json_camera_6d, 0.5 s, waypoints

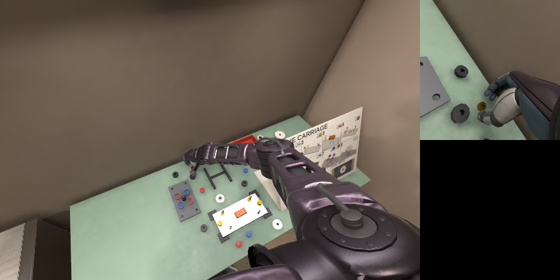R -80 116 844, 1 62 78, -72 -54 44, 29, tips 12 19 104, 20 60 106, 5 59 105, -8 34 56, -18 33 50. Base. Camera 758, 0 -62 -78
{"arm": {"position": [-0.080, 0.116, 0.844], "rotation": [-0.691, 0.567, -0.448, -0.723, -0.537, 0.435], "gripper": 0.029, "thumb": [0.012, 0.019, 0.104], "index": [0.020, 0.060, 0.106], "middle": [0.005, 0.059, 0.105], "ring": [-0.008, 0.034, 0.056], "little": [-0.018, 0.033, 0.050]}, "base": [0.000, 0.000, 0.000]}

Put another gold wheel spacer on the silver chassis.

{"arm": {"position": [-0.079, 0.124, 0.853], "rotation": [-0.693, 0.567, -0.445, -0.721, -0.539, 0.435], "gripper": 0.028, "thumb": [0.012, 0.018, 0.104], "index": [0.020, 0.060, 0.106], "middle": [0.005, 0.060, 0.105], "ring": [-0.008, 0.033, 0.055], "little": [-0.018, 0.033, 0.050]}, "base": [0.000, 0.000, 0.000]}
